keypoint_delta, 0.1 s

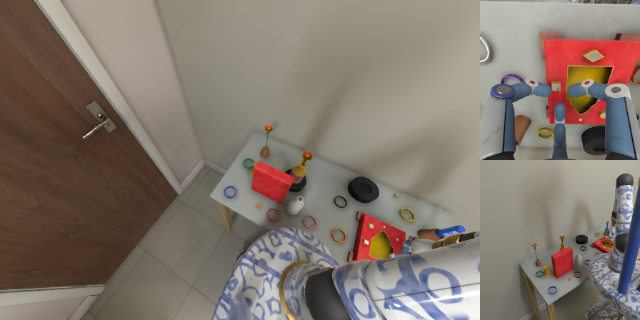R 566 701 56, 0 100 0, -52 0 86, 30, tips 0 -24 132, 20 11 132, -20 11 132. Base. Camera 767, 0 83 55, 100 0 0

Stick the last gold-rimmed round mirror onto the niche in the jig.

R475467515503500496493501500t500500500i500500500m500500500 B500500500
